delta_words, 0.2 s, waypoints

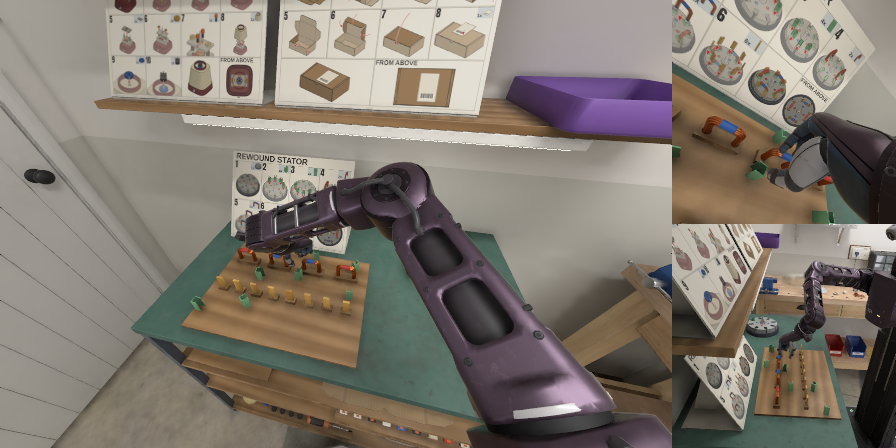R -109 462 413, 0 100 -1, 44 1 90, 13, tips 12 21 104, 13 57 105, 5 37 62, -8 34 55, -18 33 50. Base. Head -7 39. Camera 1417, 0 63 77, 100 0 0

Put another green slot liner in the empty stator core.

R down 16 near 1 ccw 1 open 1t500500500i500500501m500500500r500500500l500500499 B500500500 E501501
